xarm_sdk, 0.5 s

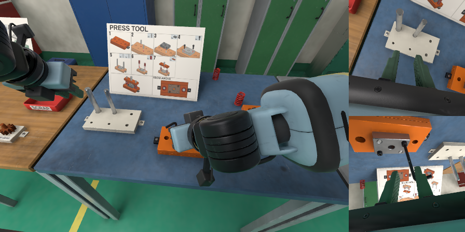R 463 17 135, 63 33 -70, -45 89 1, 28. L 493 323 206, 54 8 -84, 15 -99 0, 28. Base. Head 7 46. Camera 194 10 461, 69 8 -72, 12 -99 0
right.set_servo_cartesian([462.5, 17.4, 134.7, 178.9, 45.2, -154.0])
right.set_gripper_position(218)
left.set_servo_cartesian([492.5, 322.7, 206.2, 179.7, -33.3, 8.9])
left.set_gripper_position(214)
base.move(0.0, 0.0, 0.0)
head.move(6.9, 45.7)

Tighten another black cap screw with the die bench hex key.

right.set_servo_cartesian([452.6, 22.5, 164.8, 179.7, 26.3, -188.8])
left.set_servo_cartesian([492.6, 322.6, 206.2, 179.7, -33.3, 8.9])
base.move(-0.2, 0.1, 0.0)
head.move(6.7, 45.7)
